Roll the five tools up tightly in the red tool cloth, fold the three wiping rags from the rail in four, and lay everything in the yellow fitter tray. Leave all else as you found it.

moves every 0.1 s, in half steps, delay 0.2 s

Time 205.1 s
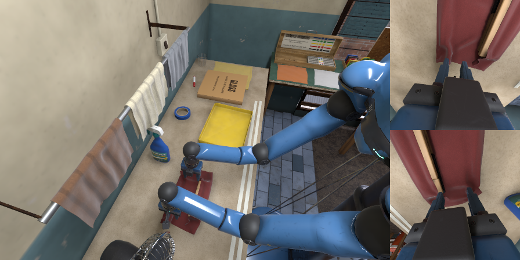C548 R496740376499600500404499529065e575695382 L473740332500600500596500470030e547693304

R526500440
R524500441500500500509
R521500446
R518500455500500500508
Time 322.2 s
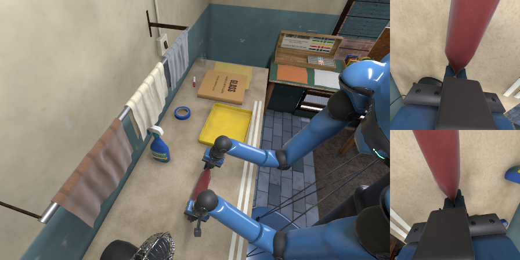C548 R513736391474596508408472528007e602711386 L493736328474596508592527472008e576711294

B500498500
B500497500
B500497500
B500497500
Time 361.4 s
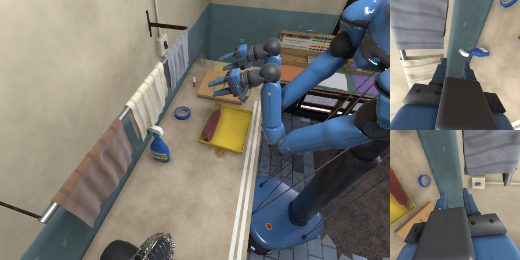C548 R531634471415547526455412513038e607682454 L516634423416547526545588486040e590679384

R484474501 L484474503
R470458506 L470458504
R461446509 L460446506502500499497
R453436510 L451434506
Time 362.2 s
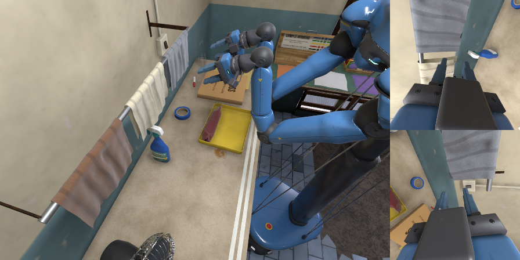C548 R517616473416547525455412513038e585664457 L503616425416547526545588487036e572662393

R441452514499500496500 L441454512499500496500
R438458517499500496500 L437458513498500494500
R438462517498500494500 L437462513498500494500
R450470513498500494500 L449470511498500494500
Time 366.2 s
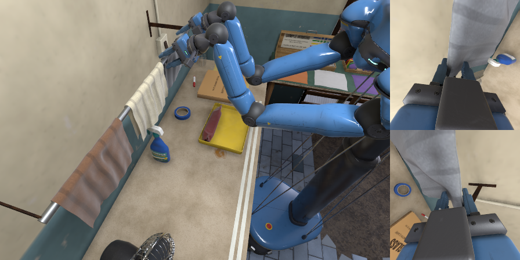C548 R484608482419553524449415516036e572645463 L470607433418552525550585485037e557642393

R515492495 L514494497
R510494499 L509496497
R506496500 L506500498
R504498499
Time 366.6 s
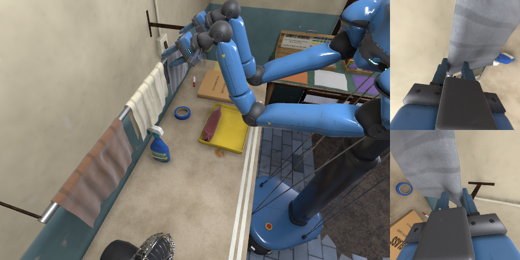C548 R487606481419553524449415516036e572645462 L472605432418552525550585485037e557642394

hold
R502498499 L502498499500500500500
hold
hold
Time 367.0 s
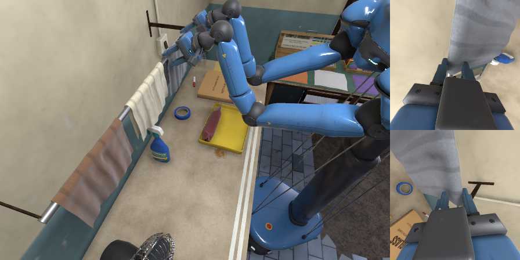C548 R487605481419553524449415516035e572645462 L473605432418552525550586485037e557642394

hold
hold
hold
hold
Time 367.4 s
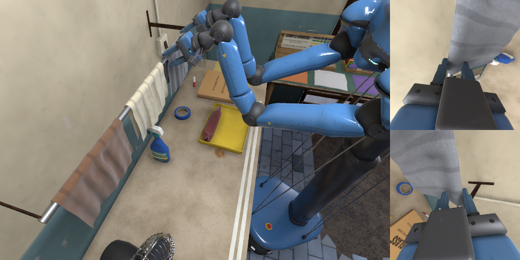C548 R487605481419553524449415516035e572645462 L473605432418552525550586485036e557642394

hold
hold
hold
hold
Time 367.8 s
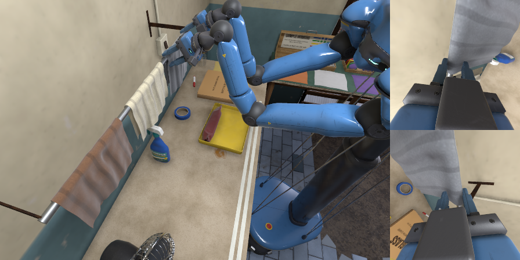C548 R487605481419553524449415516035e572645462 L473605432418552525550586485036e557642394

hold
hold
hold
R500496500500500500495 L500498500500500500494
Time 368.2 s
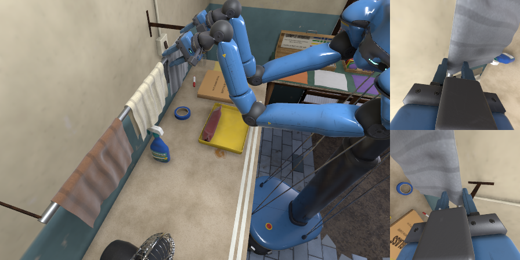C548 R487605481419553524449415516035e572645462 L473605432418552525550586485036e557642394

R498492501500500500490 L500494500499500498490
R498490501 L500492500
R498492501 L500494500
R500494500503500501500 L500498500499502498497
hold
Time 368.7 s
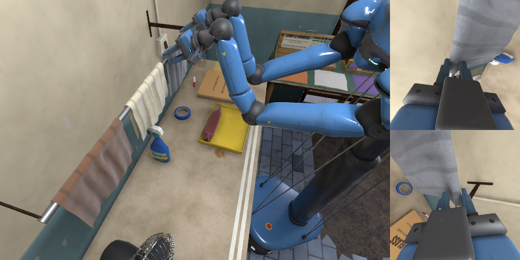C548 R487604481419553524449415516025e572643463 L472604432418552524550585485027e556640394

R502498499500500500500
R500500500500500500487 L502500499500498500490
hold
R500498500
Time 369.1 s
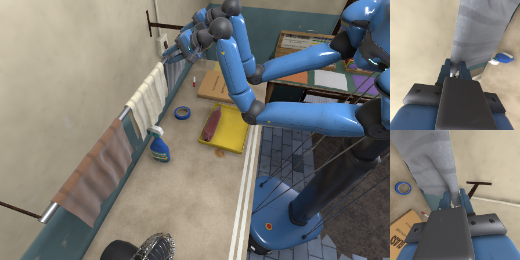C548 R487604481419553525449415515021e572643462 L472603432419553525550585485021e556640394

hold
R500498500500500500490 L502504499499502498490
L502504499499502498490
L502502499499500498490
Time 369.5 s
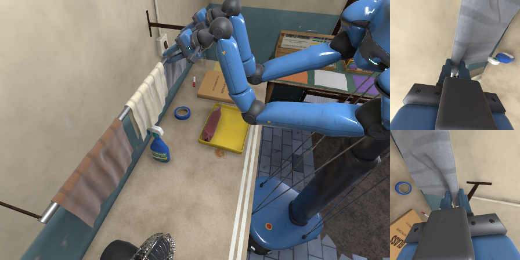C548 R487604481419553525449415515020e572643462 L472603432418552525550585485021e556640394

R502496499 L504502499
R504494499 L506500498
R506492498 L508498497
R508492497 L509498497
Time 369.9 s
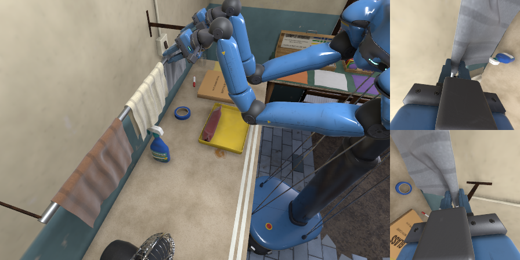C548 R487604481419553525449415515020e571643462 L472603432419552525550585485021e556640394

R511490496 L511496496
R513488495 L513494495
R515488495 L515494495
R517486494 L517492494
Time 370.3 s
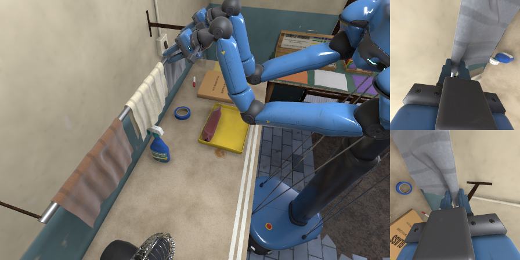C548 R487604481419553524449415515020e571643462 L472603432419553525551585485021e556640394

R519484493 L520490495
R521482493 L521490495
R523482492 L523490494
R521482493 L519490493500500500491
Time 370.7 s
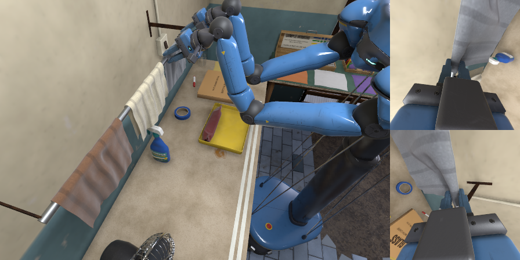C548 R487603481419554524449416516020e571643462 L473603432419553525550585485020e556640394

R513488495501500502493 L511492496500500500495
R504500499500500500495 L506496498499500498495
R500502500500500500490 L502498499499500498489
R500500500
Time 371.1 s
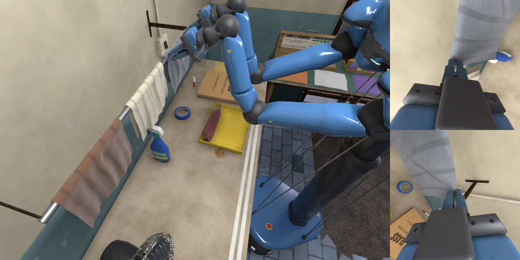C548 R492600480419552525450415515010e571642462 L478600430419553525550585485011e557640395

hold
hold
hold
hold
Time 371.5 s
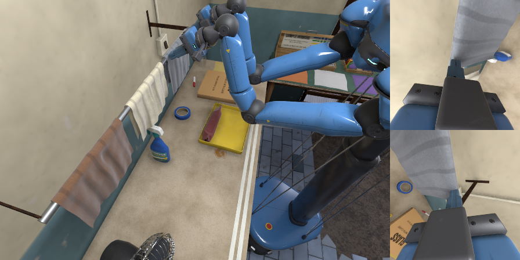C548 R491600480419553525450415515000e571642462 L477601431419553525551585484000e556640395

hold
hold
hold
hold
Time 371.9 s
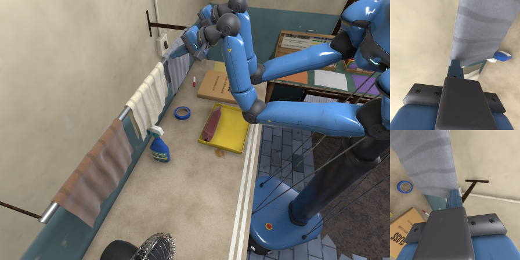C548 R492600480419552525450415515000e571642462 L478600430419553525551585485000e556640395

hold
hold
hold
hold
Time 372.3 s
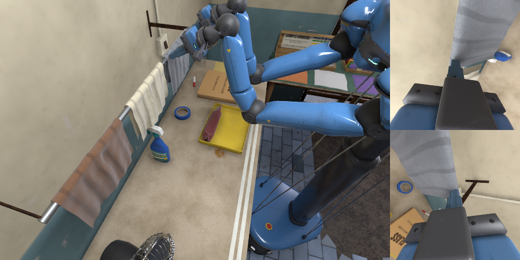C548 R492600480419553525450415515000e571642462 L477600430419553525551585484000e556640395

hold
hold
hold
hold
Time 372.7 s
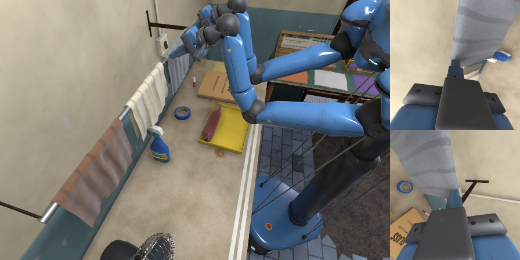C548 R492600480419553525450415515000e571642462 L477600430419553525551585484000e556640395

R502500499500500500516 L502500499500500500516
R500500500500500500532 L500500500500500500532
R500502500 L500502500
R498502501 L498502501
R492506503 L492506503
R487510505 L489510504
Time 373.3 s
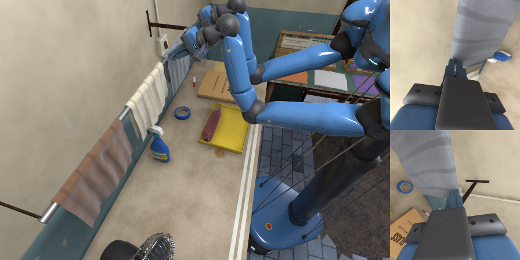C548 R491601480419553525450415515014e571643462 L477601431419553525551585484023e556640395

R483512506 L486512503
R482512504 L488512502
R488510502 L492508503
R494510502 L498506501
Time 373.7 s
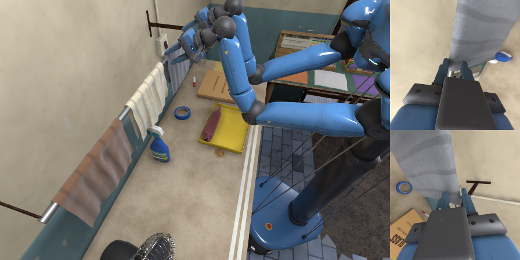C548 R488603481419553525450415515032e572643462 L474603431419553525551585484032e556641394

L500504500
R500502500 L498504501
R500502500 L496506501500500500500
L494508502
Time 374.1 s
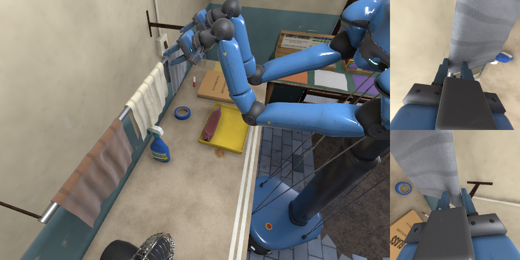C548 R487604481419553525450415515032e572644462 L474604432419553525550585485033e556641394

R498502501 L492508503
R498502501500500500493 L492508503499500498492
R498500501 L494504502
R498496501500500500490 L497500499499500498490
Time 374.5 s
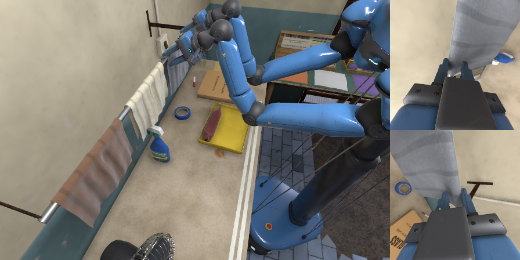C548 R487605481419553525450415515032e572644462 L472605432419552525550585485033e556641394

R498492501 L497498499499500498490
R498496501499500498495 L500502500
R499496498 L502502499
hold
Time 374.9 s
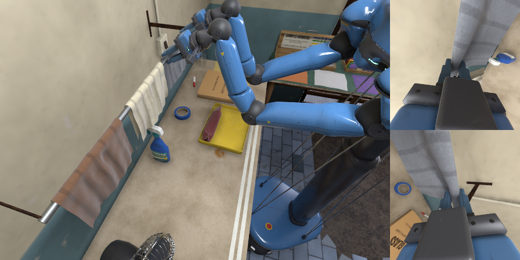C548 R486604482419553525449415515021e572643462 L471604432418552525550585485022e556640394

hold
R500496500
R502496499 L504500499
R506494498 L508500497
